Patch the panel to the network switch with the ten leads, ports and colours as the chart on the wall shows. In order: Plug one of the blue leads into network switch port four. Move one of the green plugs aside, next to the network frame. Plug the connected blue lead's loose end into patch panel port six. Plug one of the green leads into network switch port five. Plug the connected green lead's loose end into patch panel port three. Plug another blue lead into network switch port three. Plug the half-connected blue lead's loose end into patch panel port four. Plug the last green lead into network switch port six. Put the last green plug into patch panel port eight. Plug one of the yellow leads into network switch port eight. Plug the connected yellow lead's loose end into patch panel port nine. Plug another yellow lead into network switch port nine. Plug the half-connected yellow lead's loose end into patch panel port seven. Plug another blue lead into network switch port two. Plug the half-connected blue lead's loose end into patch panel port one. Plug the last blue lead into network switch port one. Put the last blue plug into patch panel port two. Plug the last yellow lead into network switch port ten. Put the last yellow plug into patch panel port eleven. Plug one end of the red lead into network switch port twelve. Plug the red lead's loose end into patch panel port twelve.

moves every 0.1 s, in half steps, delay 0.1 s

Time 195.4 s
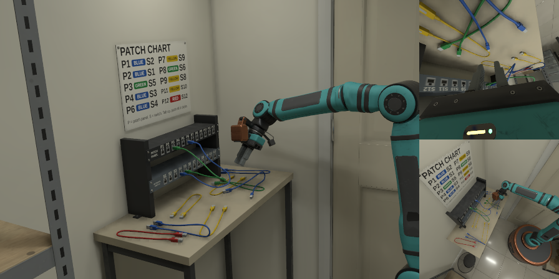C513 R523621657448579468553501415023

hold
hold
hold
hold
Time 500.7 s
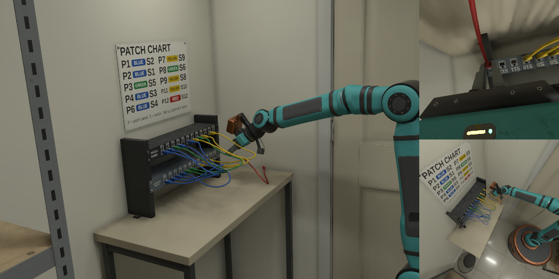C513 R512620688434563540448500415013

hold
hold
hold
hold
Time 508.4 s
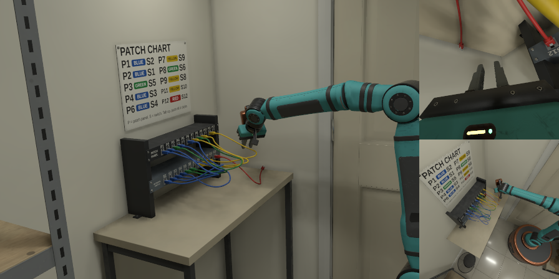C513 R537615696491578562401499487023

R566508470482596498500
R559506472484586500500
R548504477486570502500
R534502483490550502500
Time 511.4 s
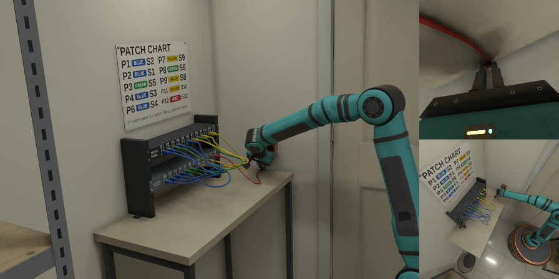C513 R554644718518572567417475549013

R483378488501454492500
R473366480499432488500
R467362474501416487500
R464370474502410486500
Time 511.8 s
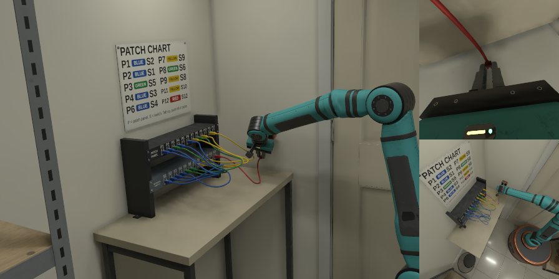C513 R552627716505571570406480527013

R462378474504410488500
R461384474505412488500
R458388471507414489500
R454392466508414490500
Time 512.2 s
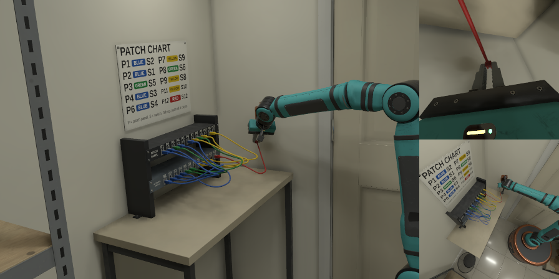C513 R546608712477571567403487479013

R437400452509416491500
R415410435510416492500
R396434418511424493500
R383456407509436495500
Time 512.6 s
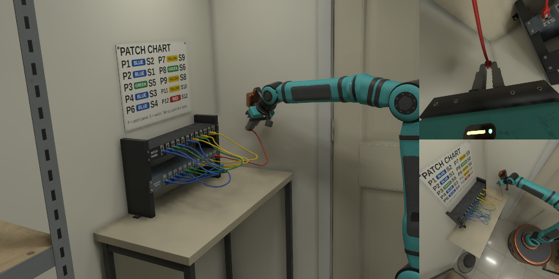C513 R535593705454570554421495439013

R380476401507448497500
R382490401506456499500
R397506417503466500500
R417520442503476500500
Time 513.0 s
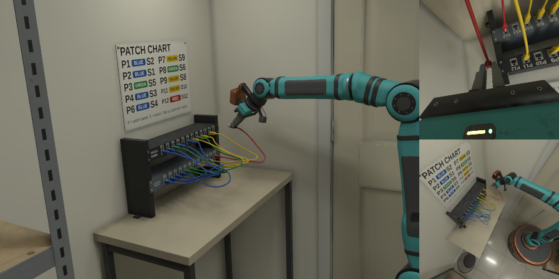C513 R517590690442569542441500419013

R446524466
R470518484
hold
hold
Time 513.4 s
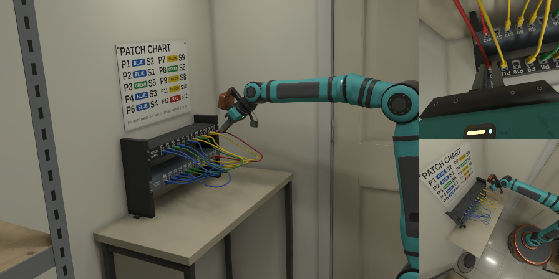C513 R508593685439569538448501415013

hold
hold
R502498499499500498500
R500496500498500494500
R497494503496500493500
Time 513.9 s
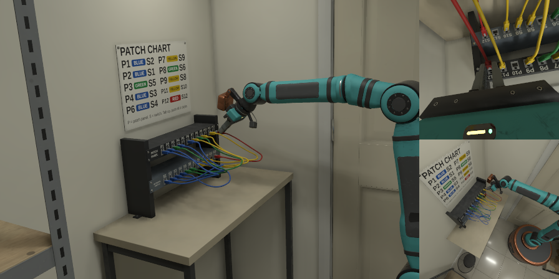C513 R508593685439569538448501415013

R495494504
R493496504
R491496505
R488496505
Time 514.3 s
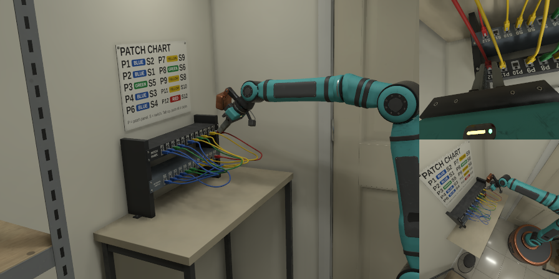C513 R507593685441572537448501415013

R488498507
R488498507
R490498506
hold
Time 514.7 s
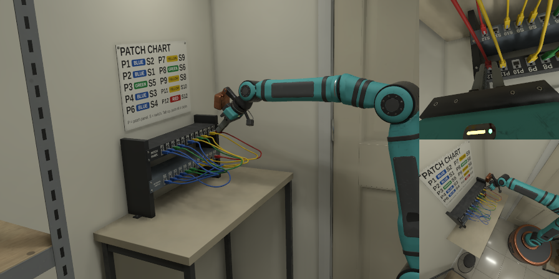C513 R505593687441572537448501415013

hold
hold
hold
R493498504
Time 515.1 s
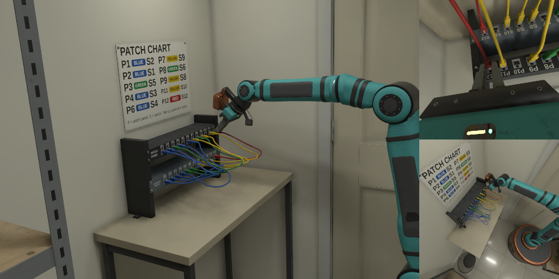C513 R505593687441572537448501415013

R487500506
R484500508
R482502510
hold
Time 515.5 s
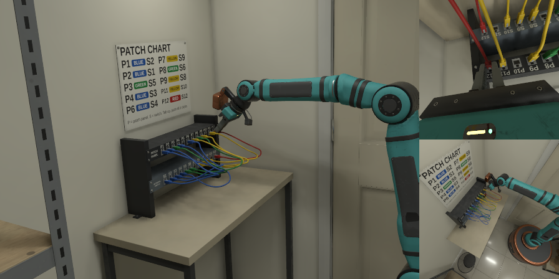C513 R504593687442573536448501415013

hold
R496502501
R500502497
R505502496
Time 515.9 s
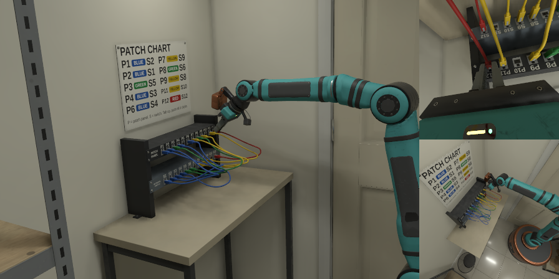C513 R503593688441572537448501415013

R506502495
hold
hold
hold
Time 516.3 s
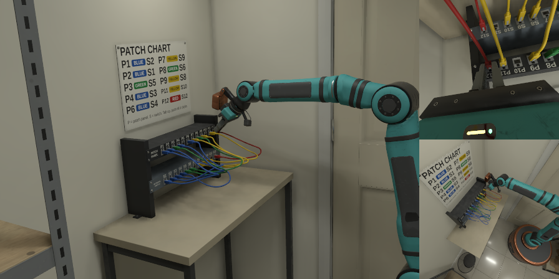C513 R503593688440571538448501415013

R503496497500500500500
hold
hold
hold
R502496499
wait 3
R503498497501500502510
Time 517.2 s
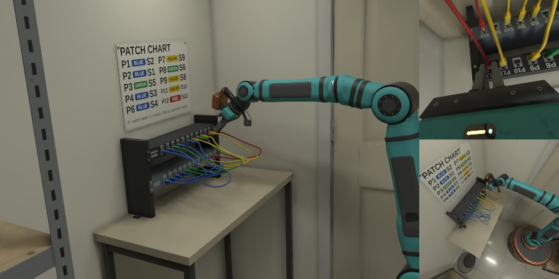C513 R503593688440571537448501415013

hold
hold
R502496499500500500500
R503494497
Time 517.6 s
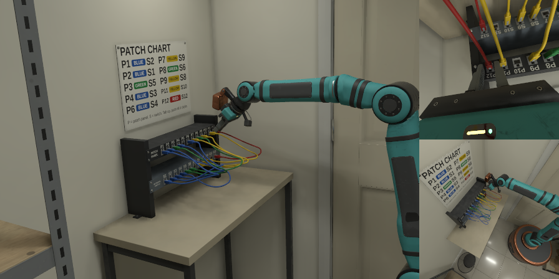C513 R503593688440571538448501415023

R517482489497500497500
R530466477
R539438465496500493500
R535416458494500490500
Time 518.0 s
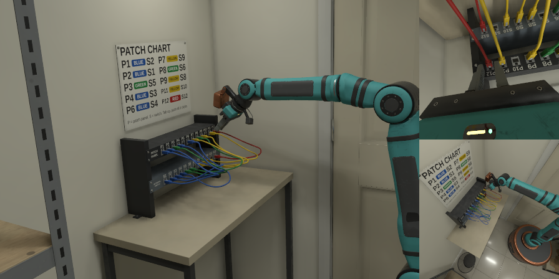C513 R507589685441572537448501415023

R520398452489500483500
R502398452485500479500
R485440463485500479500
R474492477488500482500
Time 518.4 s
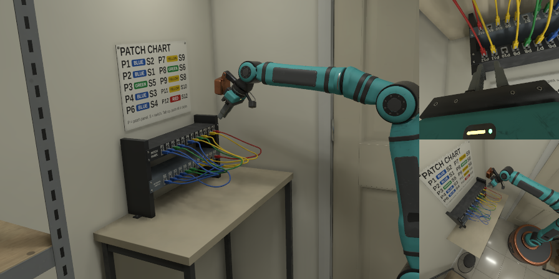C513 R508574678449580532448501415023

R471536493
R472558504
R478568507
R480568510
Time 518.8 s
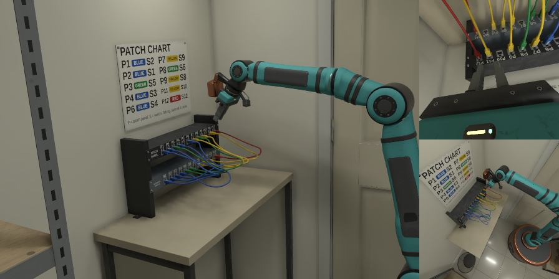C513 R504582678453583529448500415023

R482564509
R485556510
R489538506
hold
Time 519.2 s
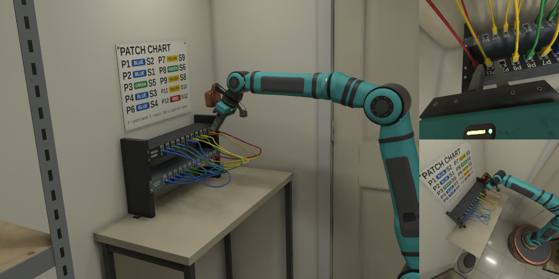C513 R501591680453583529448500415023

hold
hold
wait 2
R500502500
R497504502
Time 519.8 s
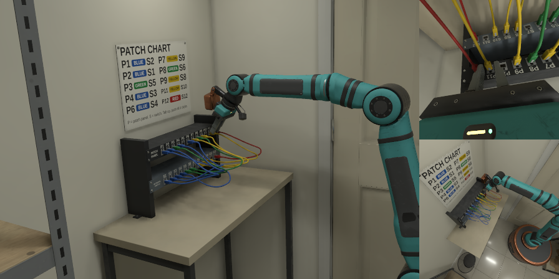C513 R500592680453583529448500415023

R495508504
R495508504
R495508504
R496508501
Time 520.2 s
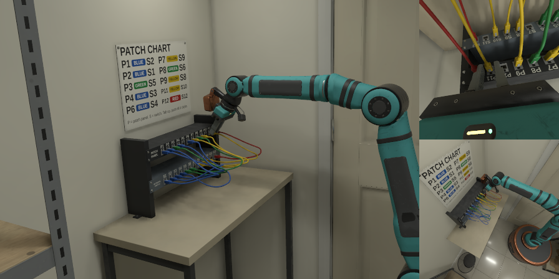C513 R499594681453583529448500415023

hold
R500502500
hold
hold
R502498499
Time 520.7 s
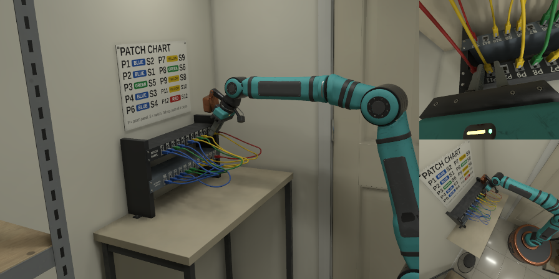C513 R499595681453583529448500415023

hold
R502498499500500500477
hold
hold
hold
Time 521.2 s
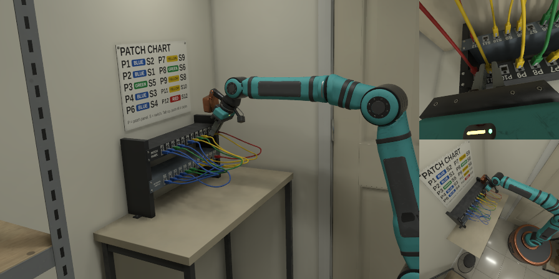C513 R499595681453583529448500415013

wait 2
R498496501
R494496502
R489496506
R488498507
R488498507
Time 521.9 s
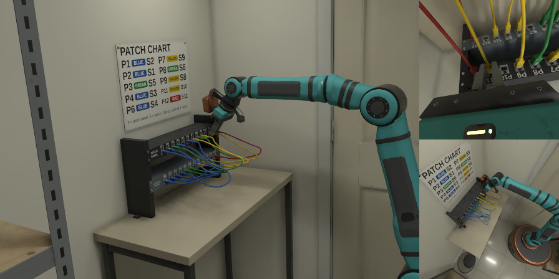C513 R499595681453584529448500415013

R489498506
R492498503
R498498501
hold
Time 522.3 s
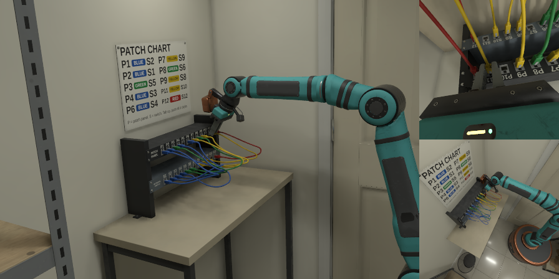C513 R499595681454584528448500415013

hold
hold
R502496499500500500500
hold
hold
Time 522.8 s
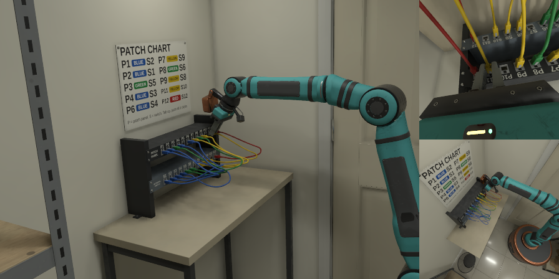C513 R499595681454584528448500414013

hold
R502496499
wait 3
R502496499500500500510
R500498500501500502500
R500494500501502504500
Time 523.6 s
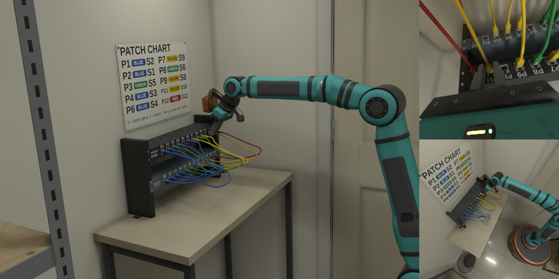C513 R499595681454584528448500414023

R509478493
R524458482501500504500
R543440458505498506500
R561432432507496509500
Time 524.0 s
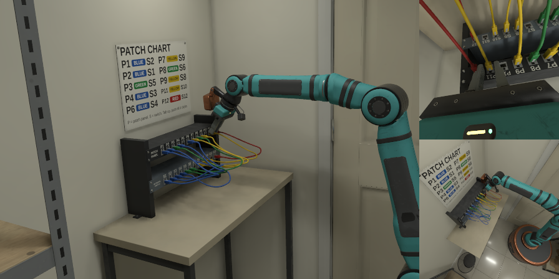C513 R501590679452583529448500415023

R573438402510494515500
R579446380512492521500
R582456365513492523500
R584460360514492525500
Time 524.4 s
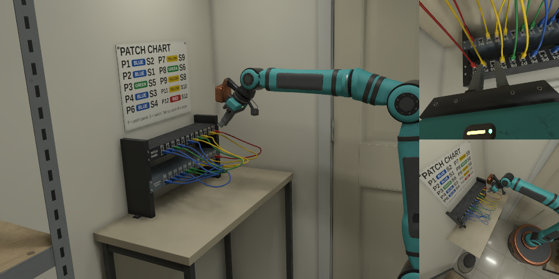C513 R513581663443576532451500413023

R584462356514490525500
R586462358513490528500
R583462361512490526500
R579464368512492526500
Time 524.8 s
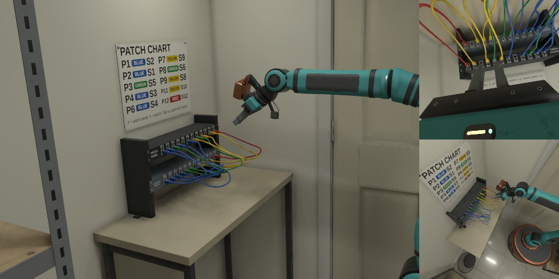C513 R525576640431564534455500411023

R565470389510492520500
R552478414507494517500
R533486447
hold
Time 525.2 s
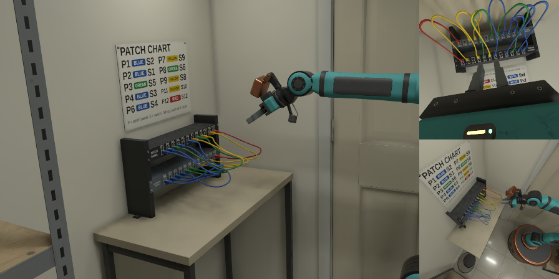C513 R534572625424555535458500409023

hold
hold
hold
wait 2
R486494515498500497495
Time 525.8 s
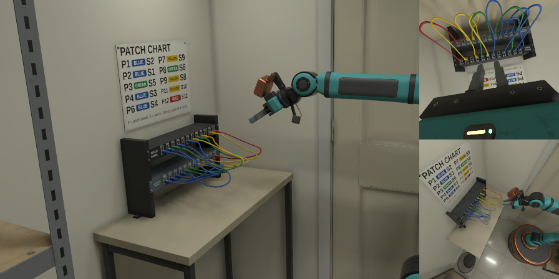C513 R535572624424554535459500409023

R468492534496502491500
R443488561493506483500
R423486582489508476500
R411484596486510473500
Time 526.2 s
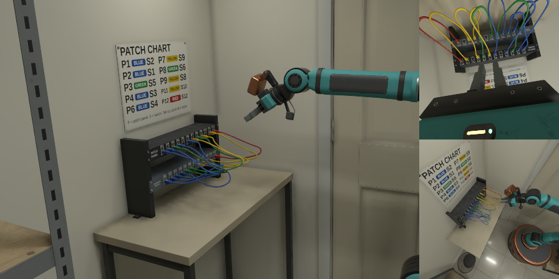C513 R528570632429561534457500410018

R405482604485510472500
R404482606485510472500
R403484605486510473500
R406496602487510475500
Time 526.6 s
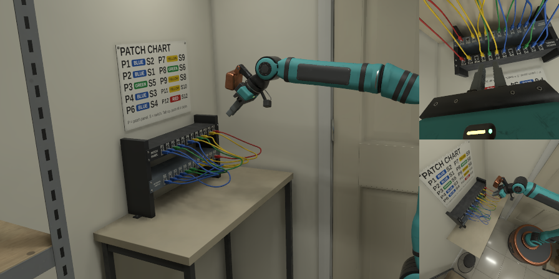C513 R512568648441574532452499412018

R412512593488508477500
R425534577491506482500
R440552556493504488500
R457566539
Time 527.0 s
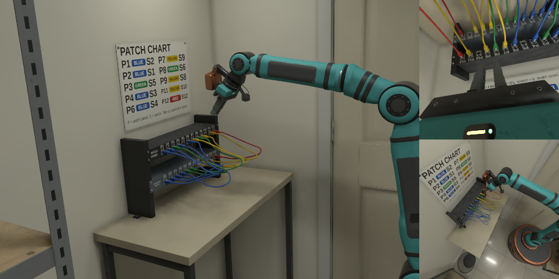C513 R499572661451582529449500414018

R468570525
R475574517
R478574514
R480568513
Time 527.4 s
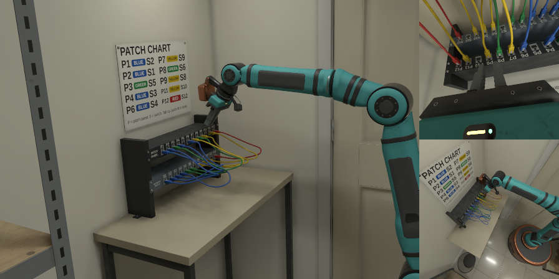C513 R494584665452583528448499414018

R483558511
R489540506
hold
hold
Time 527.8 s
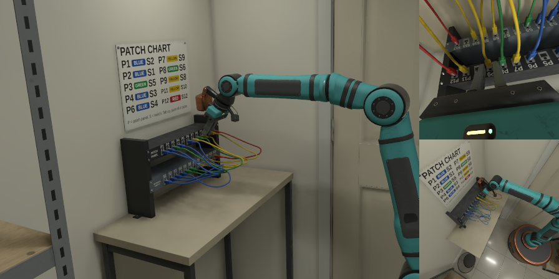C513 R492591666452583529448499414018

hold
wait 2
R500500500
R498504501
R497508502502502499500
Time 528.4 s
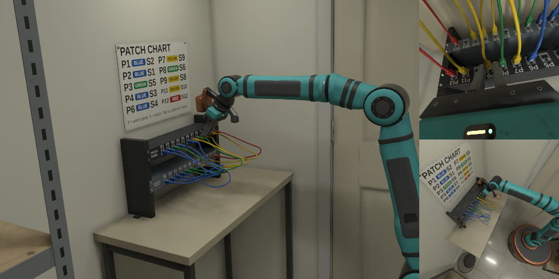C513 R492592666452583529448500414018

R494510505
R492512506
R495510504
R497506502
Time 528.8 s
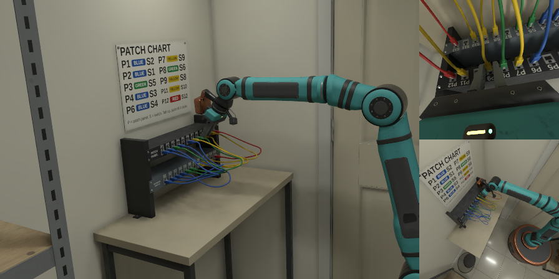C513 R491594667453583529448500415018

hold
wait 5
R504498499
hold
hold
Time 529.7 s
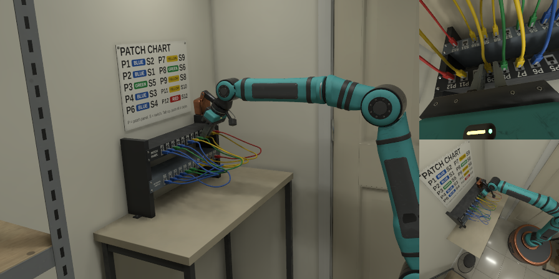C513 R490595668453583530448500415018

hold
hold
R502496499500500500482
hold
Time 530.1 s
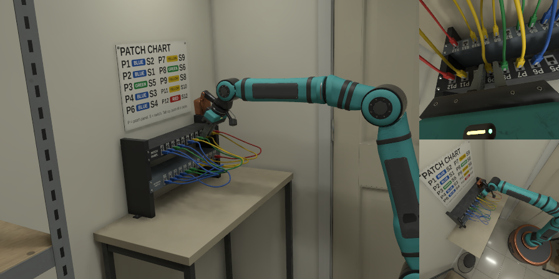C513 R490595668453583529448500415013

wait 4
R500496503
R497496502
R494496505
R491496507
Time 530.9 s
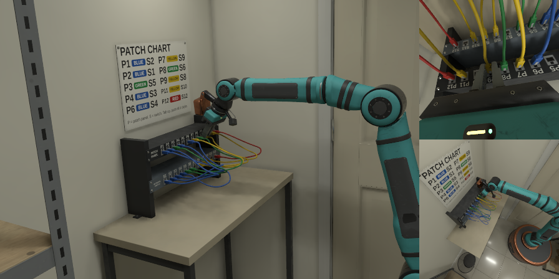C513 R490595668453584529448500415013

R489498509
R491498507501500504500
R494498505
R498498501
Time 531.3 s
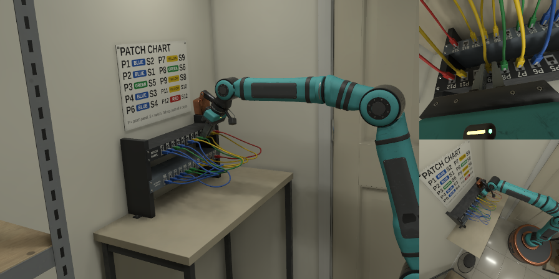C513 R490595668454584528448500415013

hold
hold
hold
R502496499500500500500
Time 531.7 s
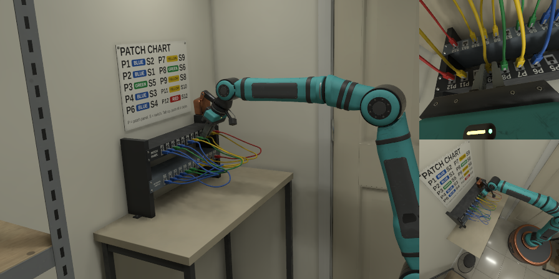C513 R490595668453584528448500415013

hold
hold
hold
R502496499500500500500
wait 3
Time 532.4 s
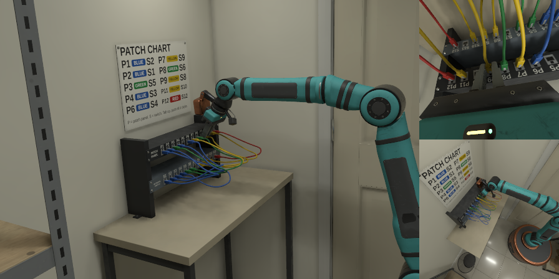C513 R490595668454584528448500415013

R502496499501500502510
R500498500502500503505
R500494500
R512476496502500503500
R527454492
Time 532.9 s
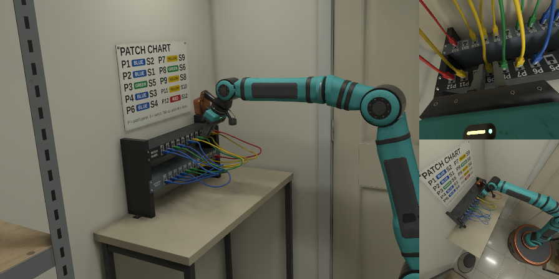C513 R490594668453583529448500415018

R547426498
R565408515
R578398543
R585400565
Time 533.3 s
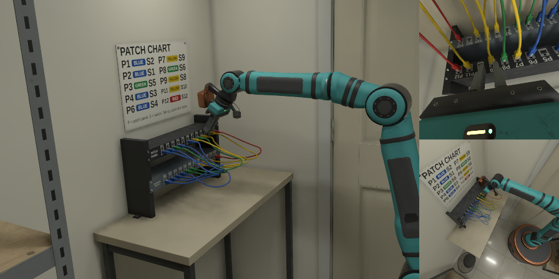C513 R497584668452583529448500415018

R576428580
R561466584
R533514568
R508548549
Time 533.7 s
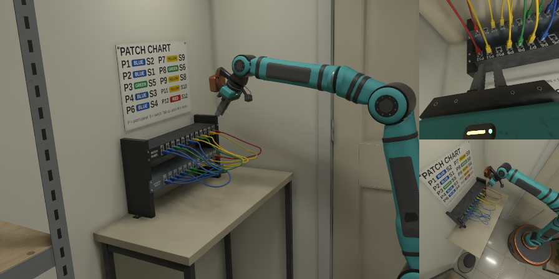C513 R508574680452583529448500415018

R489568529
R480576520
R480576513
R481568512
